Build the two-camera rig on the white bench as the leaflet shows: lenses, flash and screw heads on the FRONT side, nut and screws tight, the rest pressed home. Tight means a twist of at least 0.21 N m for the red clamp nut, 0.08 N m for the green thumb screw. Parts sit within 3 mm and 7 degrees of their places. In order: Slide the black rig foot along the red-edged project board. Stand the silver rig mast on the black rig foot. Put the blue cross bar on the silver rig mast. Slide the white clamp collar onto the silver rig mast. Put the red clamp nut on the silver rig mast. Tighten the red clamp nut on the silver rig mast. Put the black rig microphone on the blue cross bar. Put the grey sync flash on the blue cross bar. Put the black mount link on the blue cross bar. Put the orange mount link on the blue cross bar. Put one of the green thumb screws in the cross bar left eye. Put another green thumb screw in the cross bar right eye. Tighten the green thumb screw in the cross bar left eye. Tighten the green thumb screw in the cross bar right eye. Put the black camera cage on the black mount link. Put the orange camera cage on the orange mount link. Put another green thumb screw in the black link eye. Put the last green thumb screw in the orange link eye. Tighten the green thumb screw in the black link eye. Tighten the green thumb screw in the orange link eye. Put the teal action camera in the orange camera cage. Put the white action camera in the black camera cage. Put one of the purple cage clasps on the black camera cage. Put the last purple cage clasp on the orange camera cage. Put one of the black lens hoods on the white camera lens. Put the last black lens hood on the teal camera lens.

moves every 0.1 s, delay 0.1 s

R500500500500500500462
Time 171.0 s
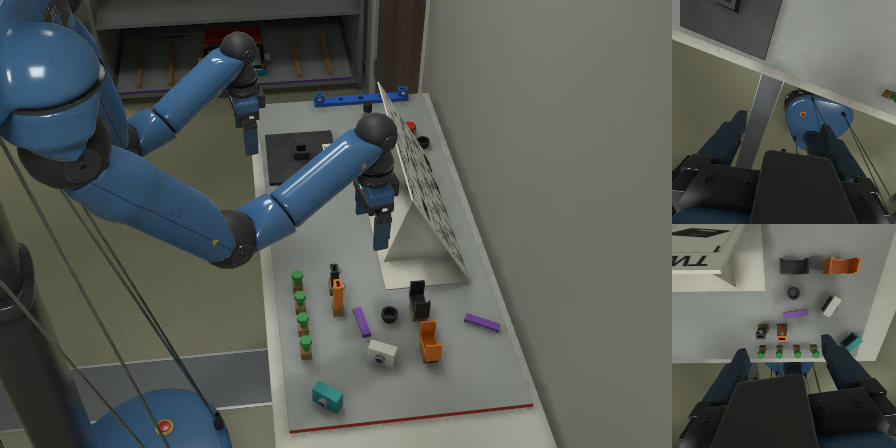C544 R518771531500600500530500405094e456731483 L449780612500600500530500405094e391747563

R495502500500494500500
R487505501500486500500
R478509501500478500500
R472512501500471500500
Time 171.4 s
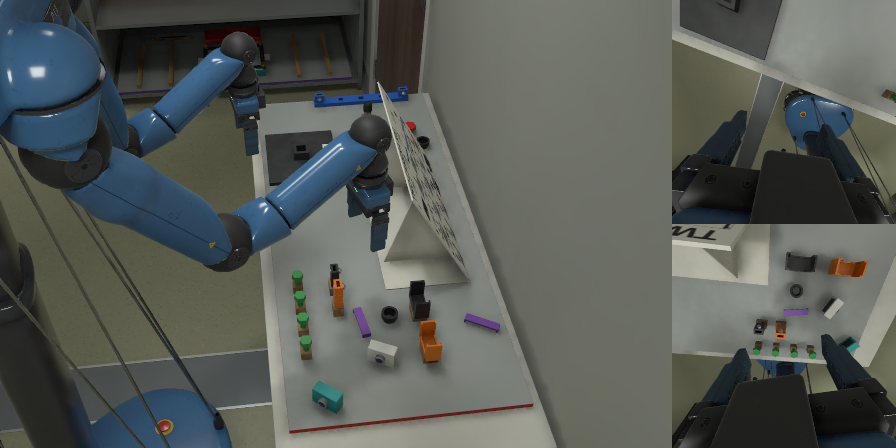C544 R514773531500600500544500410092e454732483 L449780612500600500530500405094e392747563

R469513501500467500500
R469513501500467500500
R469514501500467500500
R469515501500467500500
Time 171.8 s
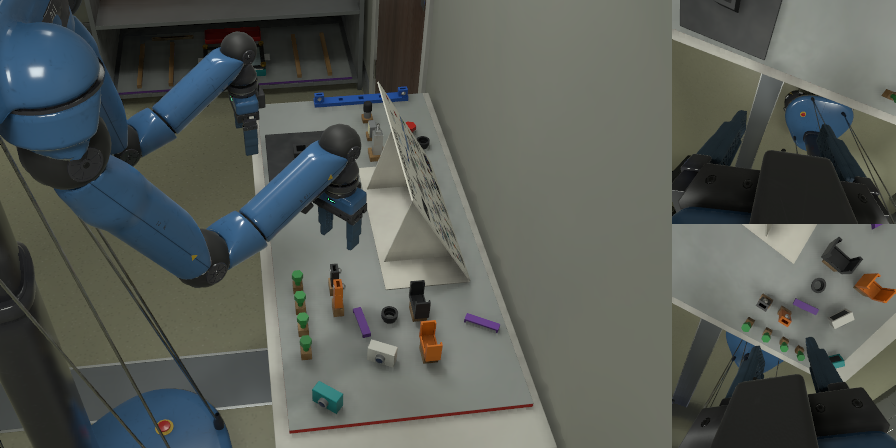C544 R500779531501600500581500442056e444738479 L449780612500600500530500405094e392747563

R469515501500467501500
R469515501500467501500
R471516501500467500500
R471517501500467500500
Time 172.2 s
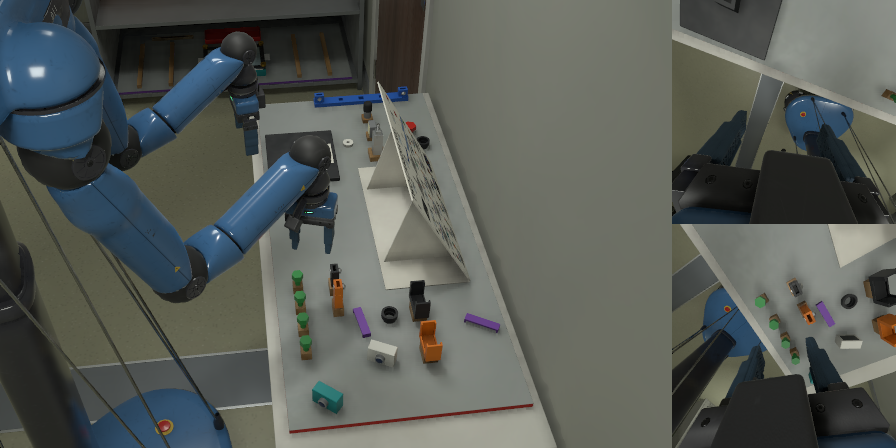C544 R487786532500600500599500489056e435742474 L449780612500600500530500405094e392747563

R476517501500472500500
R483516501500479500500
R490512500500487501500
hold
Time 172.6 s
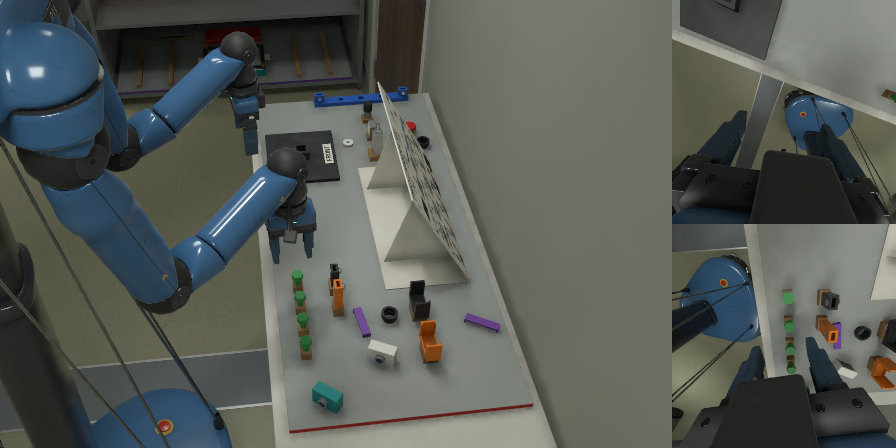C544 R478793532500600500596500527056e429744470 L449780612500600500530500405094e392747563

hold
hold
B501502500
B502508499
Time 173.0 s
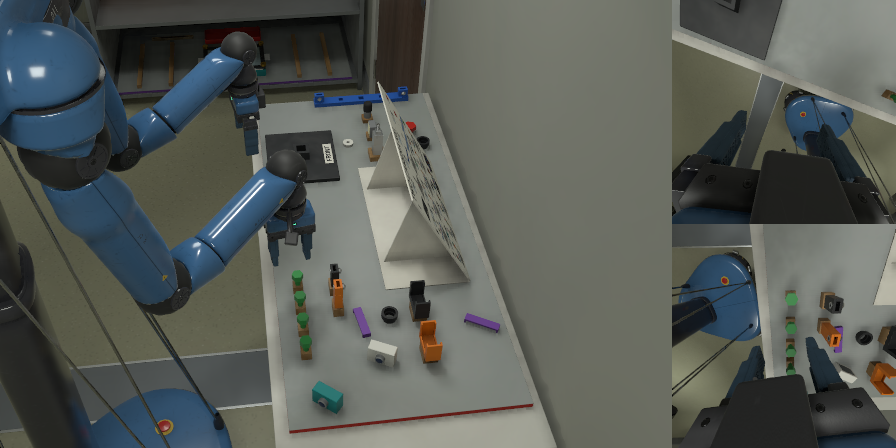C544 R477794532500600500596500529056e428744470 L449780612500600500530500405094e392747563

B504515497
B506523495
B508530494
B510537493
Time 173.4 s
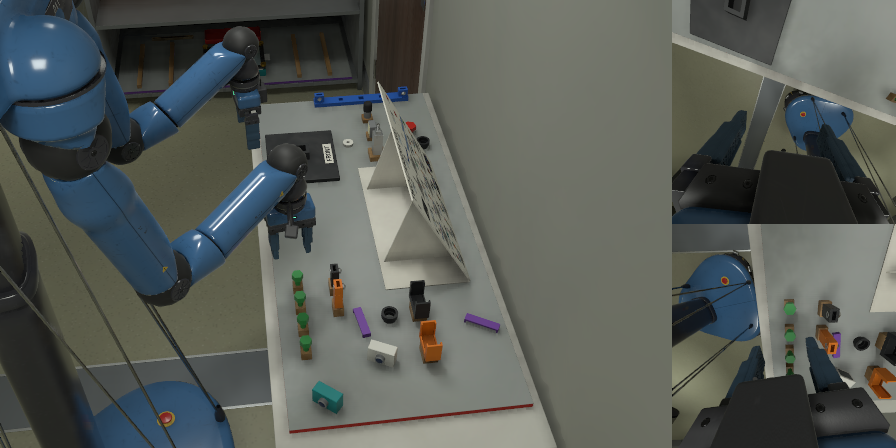C544 R477794539500600501596500528056e428744476 L450780619500600500529500404094e392747569

B511542492
B513548491
B514553490
B516557489
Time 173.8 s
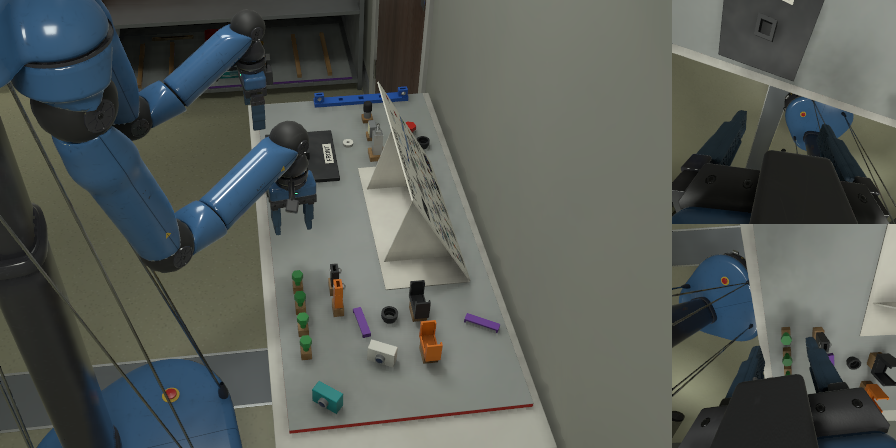C544 R478794557500600500597500526056e427744494 L452780638500600500527500404094e393747588

B517560488
B517563488
B517565488
B518566488
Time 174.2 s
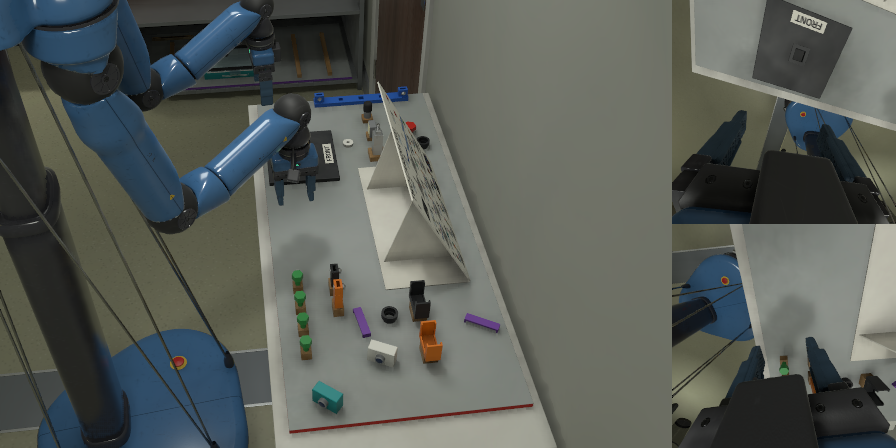C544 R478793580500600501598500522056e426744520 L456779661500600501523501403094e396746615

B519566488
B518565488
B517563488
B516560488
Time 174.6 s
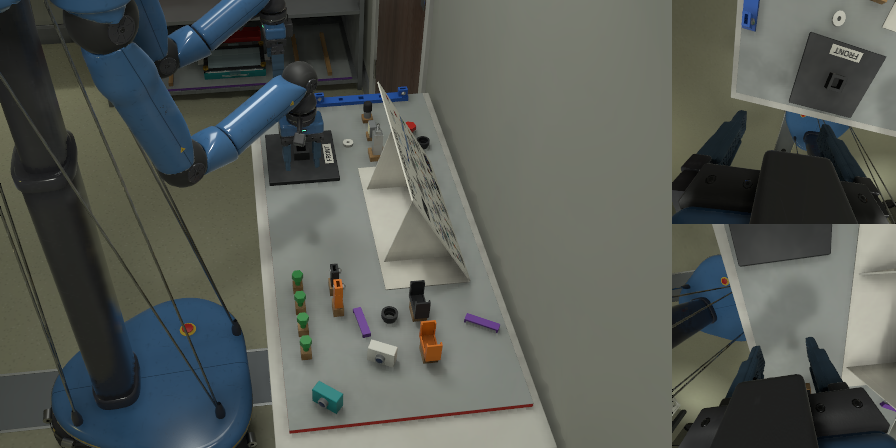C544 R481794609500600500598500518056e426744549 L462780691500600500520500402094e399746645

B515556488
B515553488
B513548491
R494498500 B511542493
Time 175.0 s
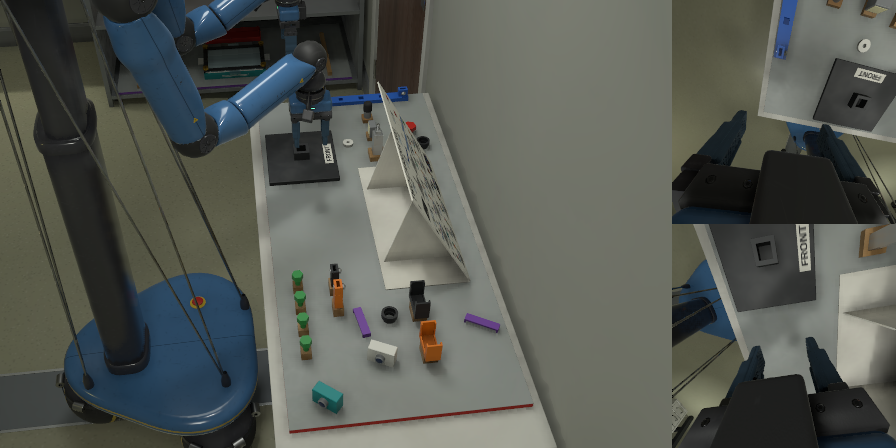C544 R486794630499600500599501515056e426744573 L470780713499600500516500401094e403747670

B509536494
B507529494
B506522495
B504514497
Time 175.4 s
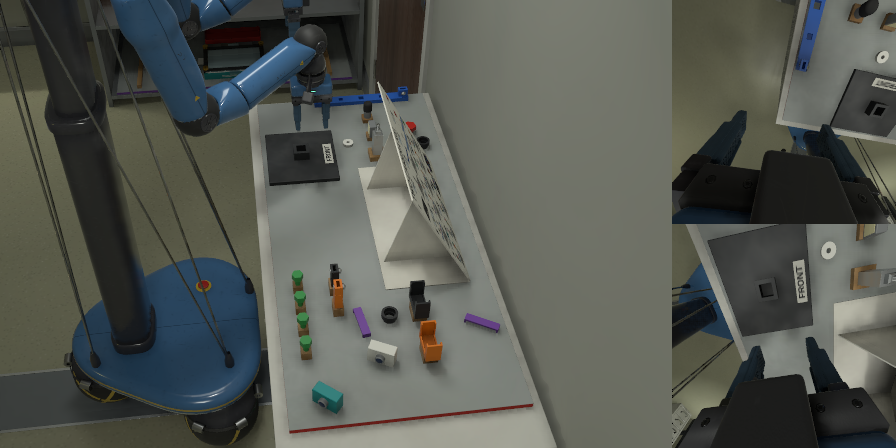C544 R485794643500600500599500513056e426745588 L471780727500600500514500401094e405747686

B503507499
hold
hold
hold
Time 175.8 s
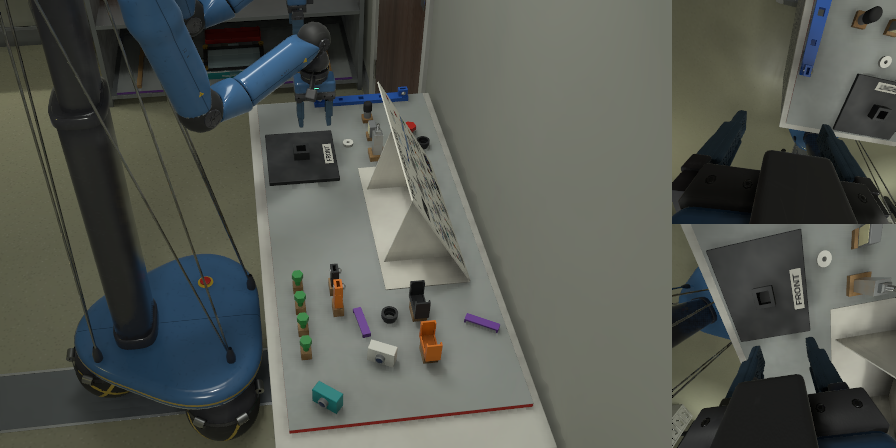C544 R487794646499600500599501513056e427745592 L473780730499600500514500401094e406747690

hold
hold
hold
hold
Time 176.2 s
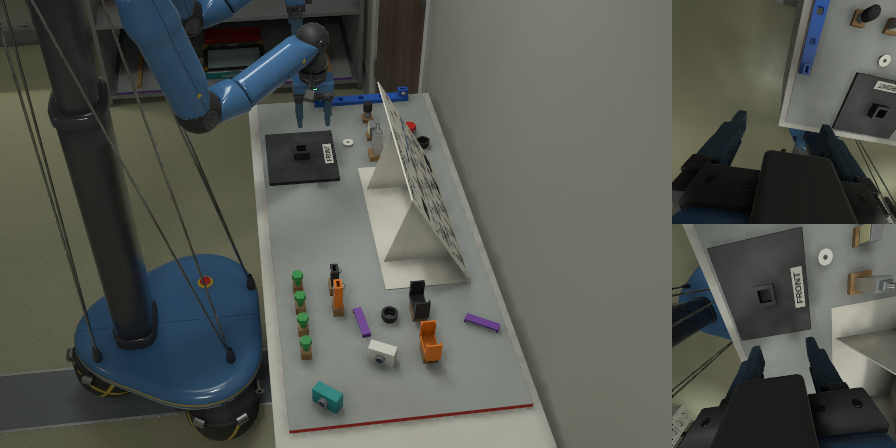C544 R486794646500600500599500513056e427745592 L472780729500600500514500401094e406747690

hold
hold
R498500499500498500500
R497503502500491500500
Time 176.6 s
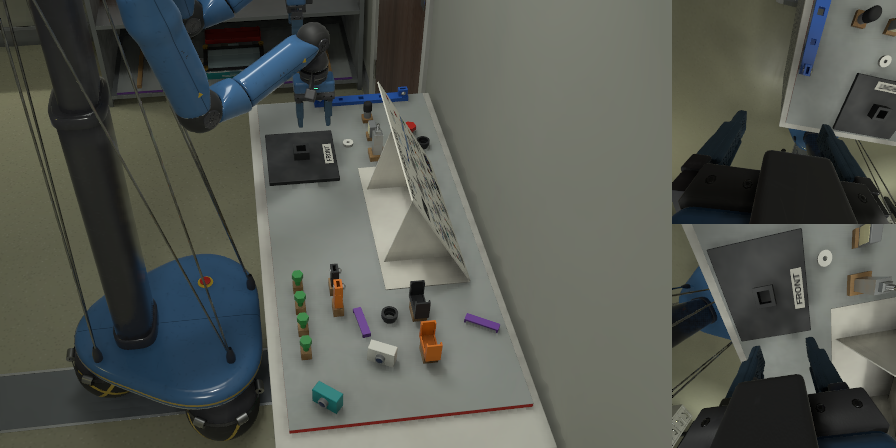C544 R487794646499600500599501513056e427745592 L472780729500600500514500401094e406747690

R495506505500482500500
R493508508500474500500
R492510509500468500500
R492511510500466499500
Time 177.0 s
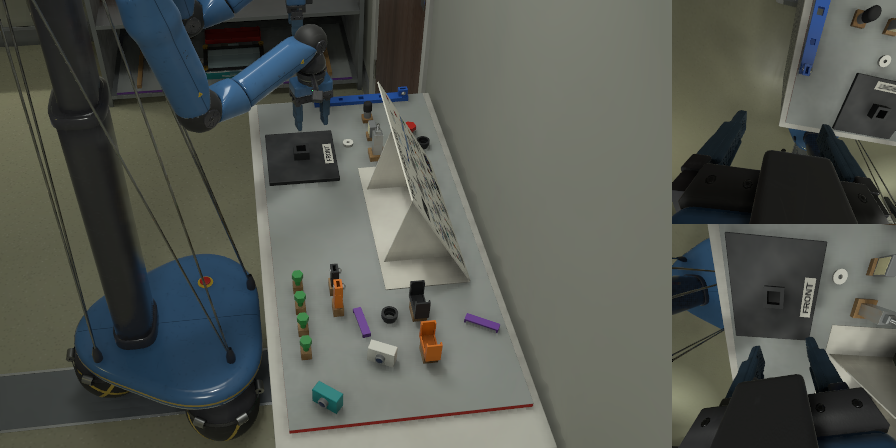C544 R485797649499600500590501543056e426745592 L473780729500600500514500401094e406747690

R492511509501467499500
R492511509501467500500
R492512509500466500500
R492513509500466500500
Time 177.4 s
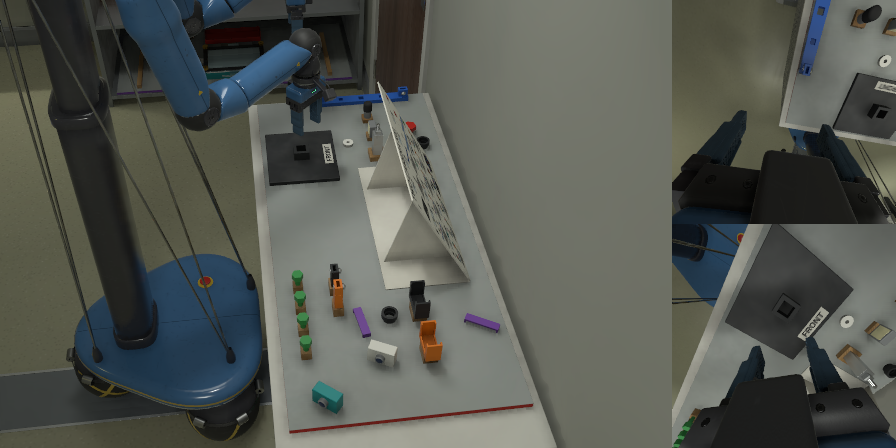C544 R482802653500600500557500582056e426745593 L472780729500600500514500401094e406747690

R492515509500467500500
R492517509500467500500
R492520509501468500500
R494522506501475499500
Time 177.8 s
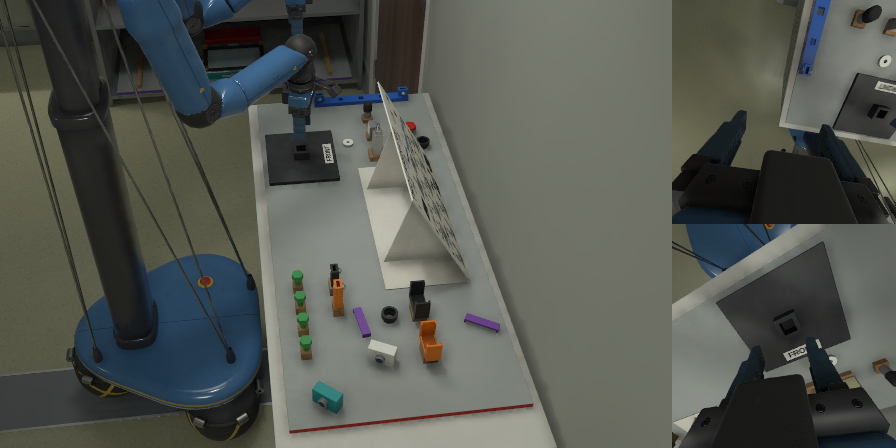C544 R478809657500600499509501600056e426744595 L473780729500600500514500401094e406747690

R496521503500484499500
R498513501500492500500
R499504500
hold
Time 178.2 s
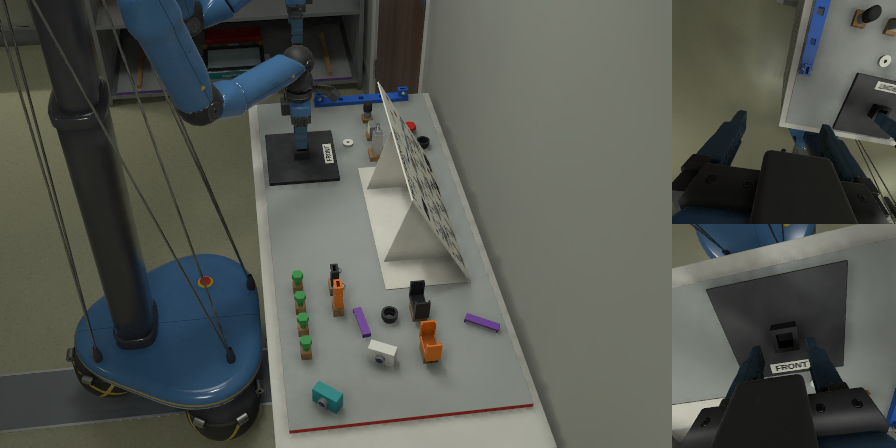C544 R477816658500600500487500599056e426744597 L472780729500600500514500401094e406747690

hold
hold
hold
R498500500
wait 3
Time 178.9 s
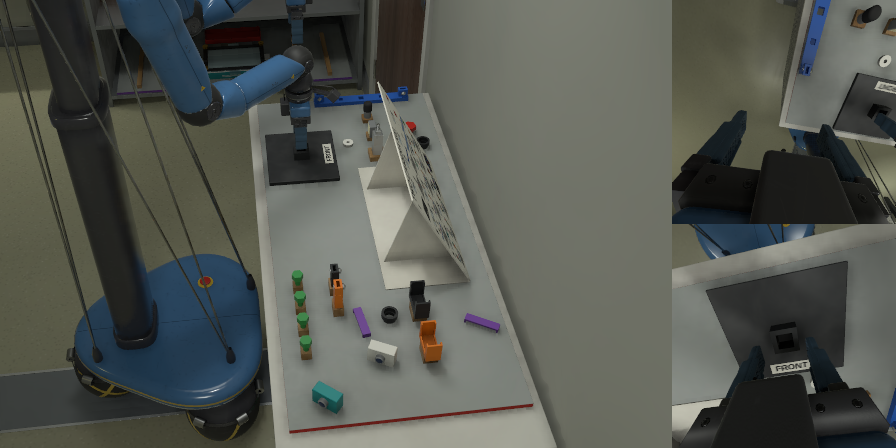C544 R477816658500600500488500599056e426744597 L472780729500600500514500401094e406747690

R500513500
R500526501
R500527501
R500522500
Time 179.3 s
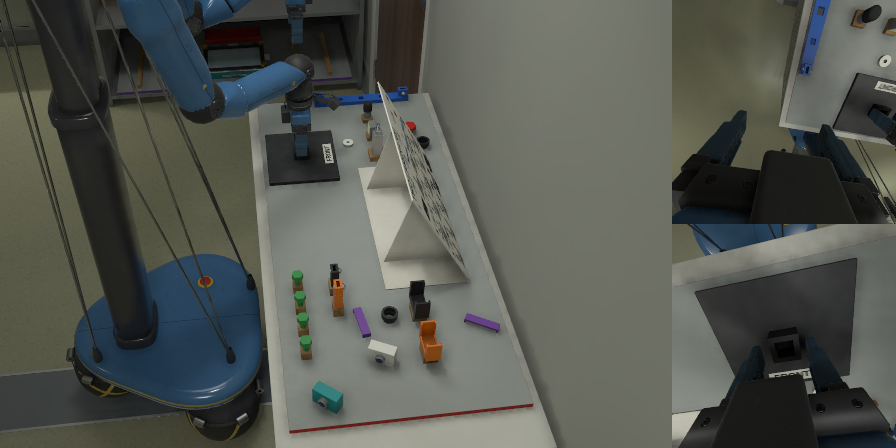C544 R477824659500600500488500599056e427743598 L472780729500600500514500401094e406747690

R499513499
hold
hold
R499499500500500499472
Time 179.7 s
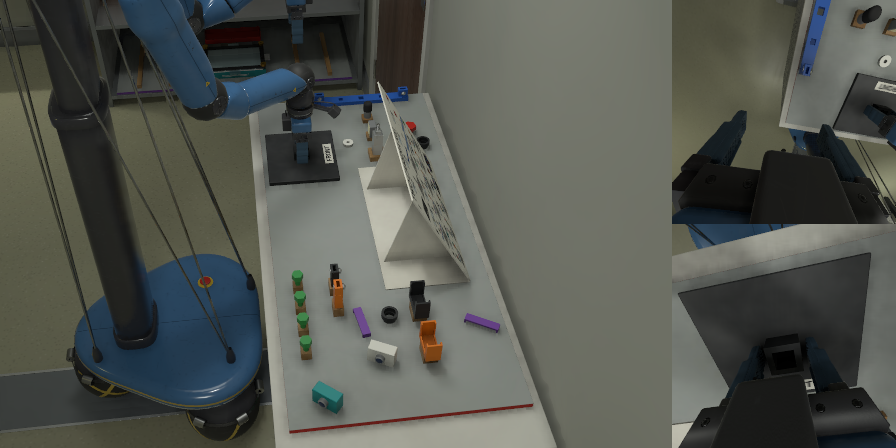C544 R478828659500600500488500599056e429743600 L473780729500600500514500401094e406747690

R499500500
hold
hold
hold
